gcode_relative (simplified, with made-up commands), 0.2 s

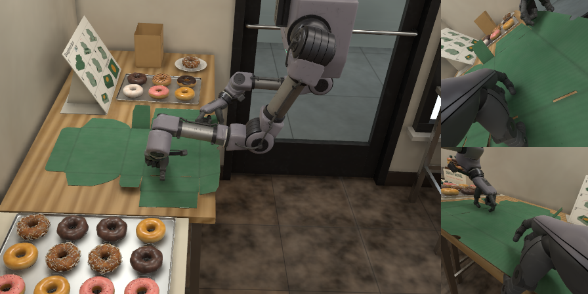R 314 -124 862, 8 48 -87, 95 24 22, 36, tips 14 11 113, 24 81 114, 5 43 75, -11 40 66, -27 38 59. L 477 125 845, 0 0 -100, -18 98 0, 35, tips 15 -12 113, 24 -80 114, 5 -44 75, -11 -40 66, -27 -38 60. Base. Camera 343 1507 1922, -4 -82 -57, -100 1 5

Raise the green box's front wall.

T1 G91 G1 X16.6 Y0.5 Z17.9 A-1.8 B4.5 C1.9 S35.1
T2 G91 G1 X0.0 Y0.0 Z0.0 A0.0 B0.0 C0.0 S40.4
T2 M100 (index) 1.0 -0.2 0.0
